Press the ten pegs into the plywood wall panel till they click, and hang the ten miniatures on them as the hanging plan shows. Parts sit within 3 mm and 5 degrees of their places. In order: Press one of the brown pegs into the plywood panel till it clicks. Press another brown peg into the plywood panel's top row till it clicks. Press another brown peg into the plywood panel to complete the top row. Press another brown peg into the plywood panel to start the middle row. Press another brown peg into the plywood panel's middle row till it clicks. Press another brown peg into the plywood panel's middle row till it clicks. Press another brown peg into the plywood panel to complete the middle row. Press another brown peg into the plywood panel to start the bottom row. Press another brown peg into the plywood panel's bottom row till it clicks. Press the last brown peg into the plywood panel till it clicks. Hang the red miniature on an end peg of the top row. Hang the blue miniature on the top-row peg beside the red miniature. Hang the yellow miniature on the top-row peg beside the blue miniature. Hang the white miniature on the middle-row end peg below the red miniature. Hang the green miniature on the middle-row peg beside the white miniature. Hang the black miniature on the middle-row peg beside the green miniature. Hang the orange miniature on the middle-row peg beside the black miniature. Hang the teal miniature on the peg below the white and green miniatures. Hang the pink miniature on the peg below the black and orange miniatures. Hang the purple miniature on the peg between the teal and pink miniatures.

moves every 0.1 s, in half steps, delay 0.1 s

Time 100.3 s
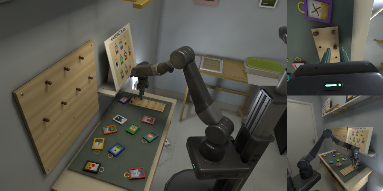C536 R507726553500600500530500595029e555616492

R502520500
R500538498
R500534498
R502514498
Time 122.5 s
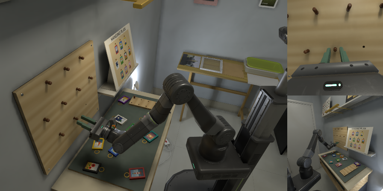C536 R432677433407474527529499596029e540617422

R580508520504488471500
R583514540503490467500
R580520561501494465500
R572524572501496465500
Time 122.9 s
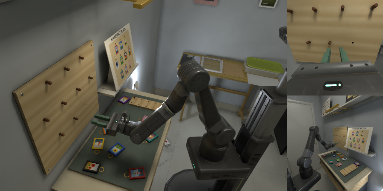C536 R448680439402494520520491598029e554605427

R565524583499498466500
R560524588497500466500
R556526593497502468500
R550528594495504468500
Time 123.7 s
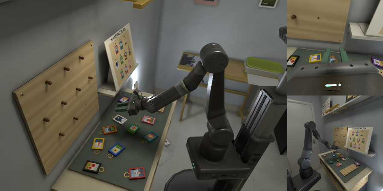C536 R472692477411541520516488598029e576593446

R537530600491508467500
R535530600489508469500
R534534604491508469500
R534534604491508469500
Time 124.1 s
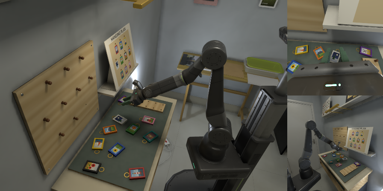C536 R479698498424561521519490598029e579593453

R534534602489508469500
R531534600490510471500
R529534601490508471500
R527534599490508471500
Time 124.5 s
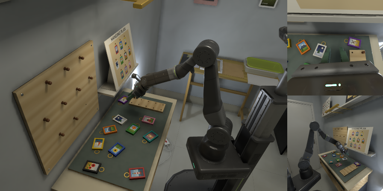C536 R485705520441578519523493597029e574596463

R525534597490508473500
R524536595490508475500
R524538593489506477500
R521540588489506479500
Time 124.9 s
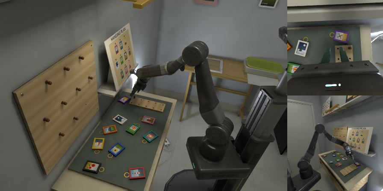C536 R490713541458590515527497596029e566603476

R518540576491506481500
R513538557494504485500
R509536533496502488500
R507530517
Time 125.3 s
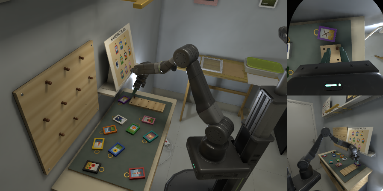C536 R493722556470595509530500595029e558612489

R503520504500500498500
R502510500
hold
hold
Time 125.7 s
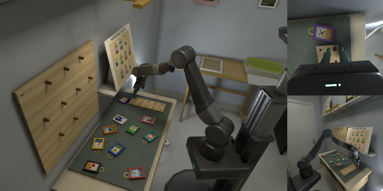C536 R494726558472596509530500595029e556616492

hold
hold
hold
R499496496
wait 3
R502520498
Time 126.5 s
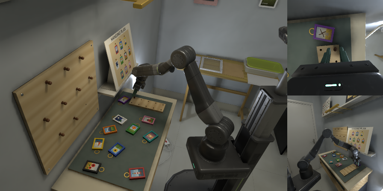C536 R494726557472596509530500595029e556616492

R499540496
R499536496
R502516498
hold
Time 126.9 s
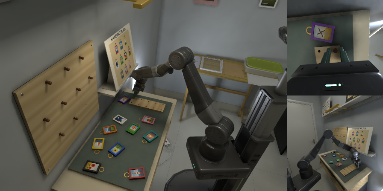C536 R493732557472596509530500595029e554618493

R502500498
R502500498498502500471
hold
R502498500500500500500
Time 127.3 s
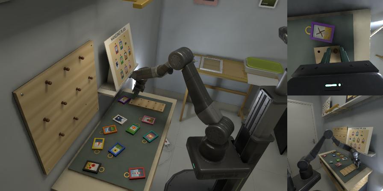C536 R493733557472596509530500595029e553619494

hold
hold
hold
hold
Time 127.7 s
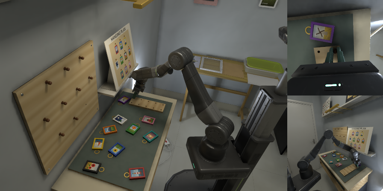C536 R493733557472596509530500595012e553619494

hold
R502480498
R501462494502500502500
R497446478507500509500
R491440455511500517500
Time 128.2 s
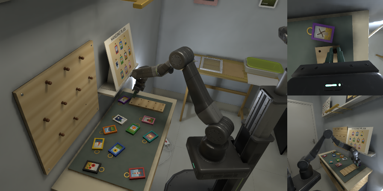C536 R493729557472596509530500595011e555617492

R484438432513498522500
R479442416516498528500
R476446409517498530500
R476448407517496532500
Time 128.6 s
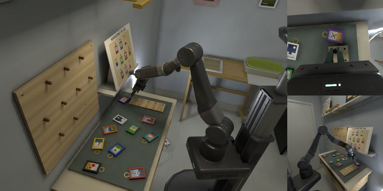C536 R490717544457589518530495595011e562606479

R474452407517496532500
R474454409515496534500
R472456409513496534500
R472456411513496534500
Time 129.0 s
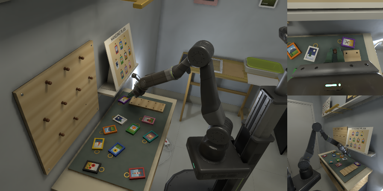C536 R484707524437573527529490595011e570598466

R470458409513496534500
R468460410513496534500
R466458410511494535500
R466460410509492535500
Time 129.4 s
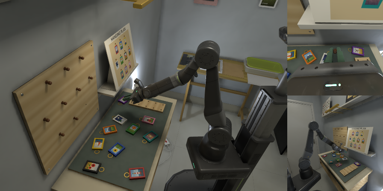C536 R478698506421552531530488595011e574595456

R465462412510492537500
R463462413510494537500
R461464415508494537500
R459464415506494538500
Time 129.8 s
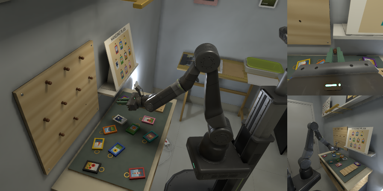C536 R470690487409528530528489595011e570596449

R455464418506494538500
R452464420506494538500
R447466427506496538500
R442470434503498536500
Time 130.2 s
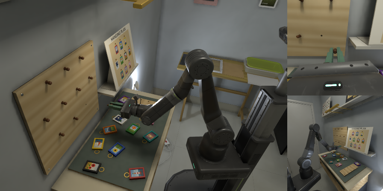C536 R460683470404501527527493596011e560600441

R440476452501500534500
R443482470501502530500
R454490489501504522500
R464494499500504514500
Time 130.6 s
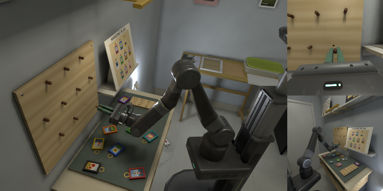C536 R447678459407477527529498596011e547609435

R477496506
R487498506
R494498503
hold
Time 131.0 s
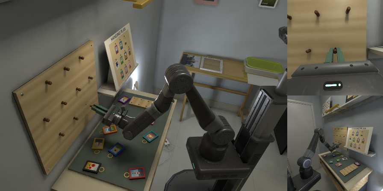C536 R441677459409471529530500595011e542613434

hold
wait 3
R504500501
hold
R502498502500500502500
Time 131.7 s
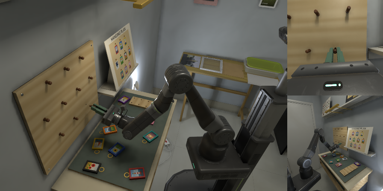C536 R441677460409471529530500595011e542613434

hold
hold
R488498504500498500500
R475498508500498502500
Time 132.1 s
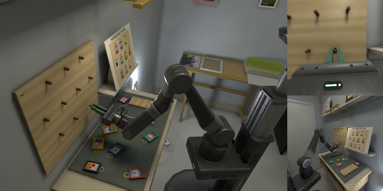C536 R441677460409471529530500595011e541614435

R475498510
R483500507
R485498506
R483498507
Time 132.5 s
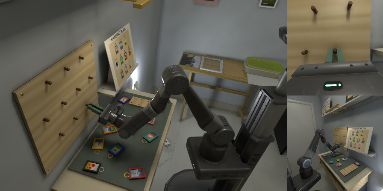C536 R436677461409470528529500596011e539616436

R481500507
R479500507
R477500508
R481502507
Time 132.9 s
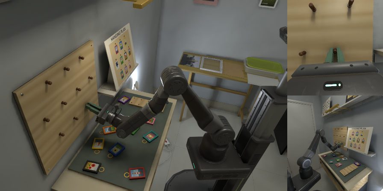C536 R433677462409469528530500596011e537617436

R481502507
R483502507500498498509
R492500503
R502498500
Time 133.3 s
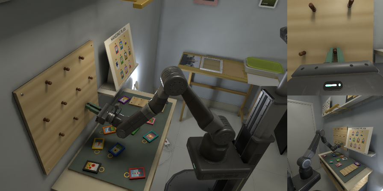C536 R433677462409469527529500596012e537618436

R508498499
R508498499
R508498499
hold
hold
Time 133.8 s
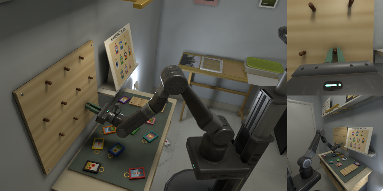C536 R433677462409470527529500596012e538617437

R508498499500502500517
hold
hold
hold
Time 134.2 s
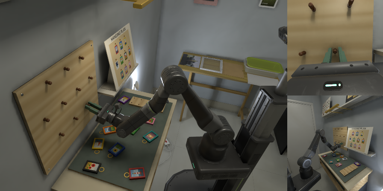C536 R434677462409470528530500596029e538616436

hold
hold
R512498496500500500540
R529498492500500500540
R542500486499496496527
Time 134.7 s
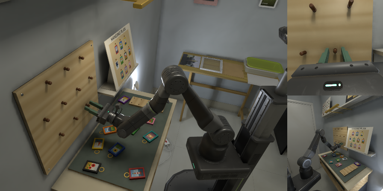C536 R434677462409470528530500596051e539616436

R546504481496492488500
R549508476493488481500
R550514470490484473500
R549520464490482471500
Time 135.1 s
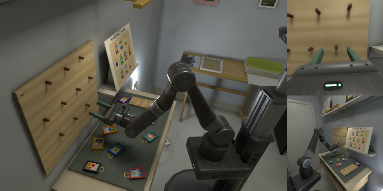C536 R444678458405479524524500597078e546610435

R547522463489482469500
R545526461489482469500
R545524461489482469500
R543526461489482467500
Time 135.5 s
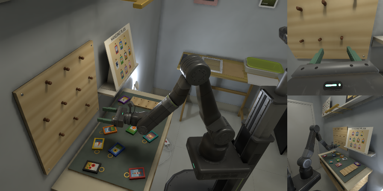C536 R453683450401502512512504599078e558602435

R543526461489482467500
R543528461489484467500
R543528461489486467500
R543528461491486467500
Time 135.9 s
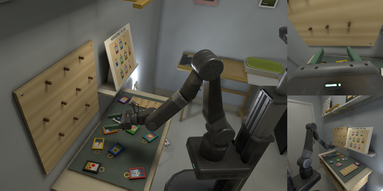C536 R462689441403525498501511599078e569596436

R543530461493486467500
R542530459493486465500
R540530460495488464500
R541530462497490464500
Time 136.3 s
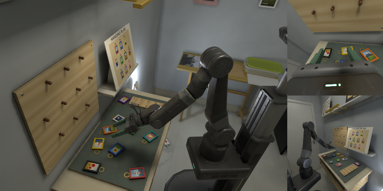C536 R471696433413548487495517598078e578593437

R538532460497490464500
R540532458499488464500
R538532458503490463500
R538532460505490463500
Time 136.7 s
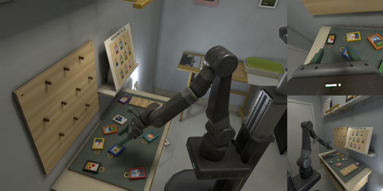C536 R479703424430568480492521597078e581592436

R539534462507492465500
R538534460507492465500
R537534462509492464500
R537534462511492466500
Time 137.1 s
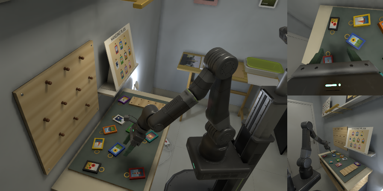C536 R488710416452585480492518598078e579593433

R537536464513492466500
R535540464513492468500
R533542465515492467500
R531540467516492469500
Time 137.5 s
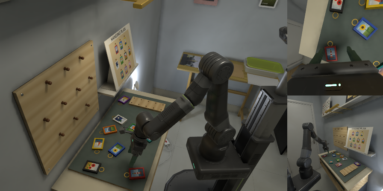C536 R495719408475596486490512599078e573596427

R526540472516494473500
R519536481513496480500
R513532490510498484500
R508524497506500489500
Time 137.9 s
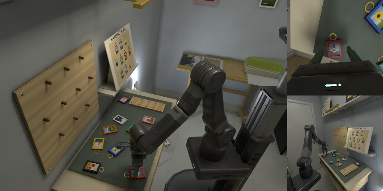C536 R500727402495600497487502599078e565601419

R504518499
R502510500
hold
hold
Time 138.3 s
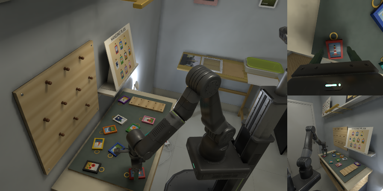C536 R501732401500600500487500599078e561604416

hold
R498504500
R496510499500498500500
R498516500
R500518500
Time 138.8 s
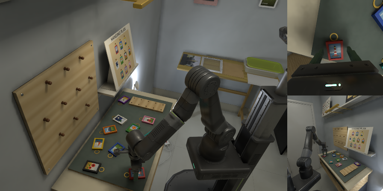C536 R500733401500600500486500599078e560605416

R502516502
R502512502
hold
hold
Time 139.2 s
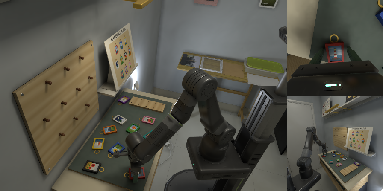C536 R500737401500600500486500599078e558607415

R502498500500500502460
R502498500500500502460
R502498502500500500460
hold
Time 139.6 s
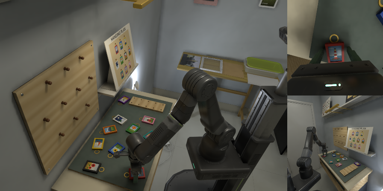C536 R500737401500600500486500599078e558607414

R500500502500500500460
R500500500500500500490
R502500500500500500490
R502500502500500500490
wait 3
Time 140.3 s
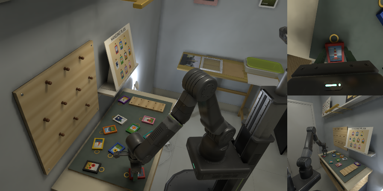C536 R500737401500600500486500599057e558607414

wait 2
R500482502500500502500
R498460500501500506500
R488438502504500514500
R476424502507500521500
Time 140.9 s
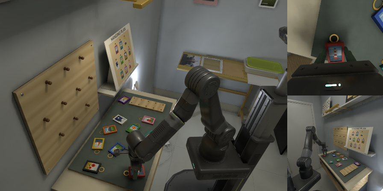C536 R500731401497600501486499599057e560605416

R464410501508502527500
R456402501509502533500
R450400503510504537500
R450402502510504537500
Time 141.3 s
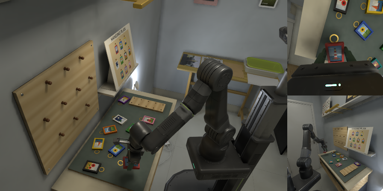C536 R491712401476597507488490599057e571598420

R450404502510506537500
R450406503510506537500
R448410504508508537500
R448412504506508538500
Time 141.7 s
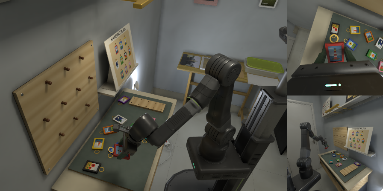C536 R480692401452586515497481598057e580594423

R448412502506508538500
R450412503506508538500
R448414504503506536500
R448414504501506536500
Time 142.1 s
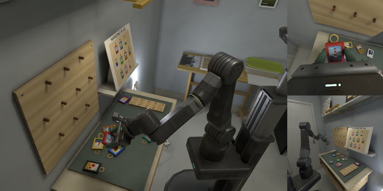C536 R469673402432570522509478597057e582593425

R446414504500508538500
R446412504500506538500
R444412506500506538500
R442412507500506538500
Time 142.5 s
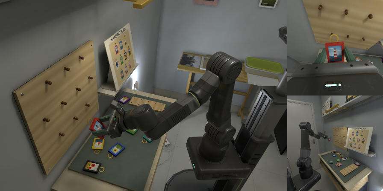C536 R457655402417549526519481596057e581593426

R440414505498504539500
R438412505498502539500
R434410508498502539500
R432412508497502537500
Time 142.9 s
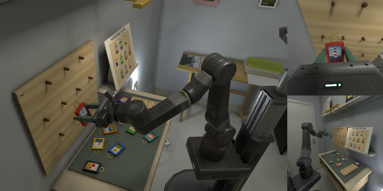C536 R444636403407525528526489596057e576595426

R435422510497502535500
R441434509497502531500
R449454510497502523500
R459472512500502514500
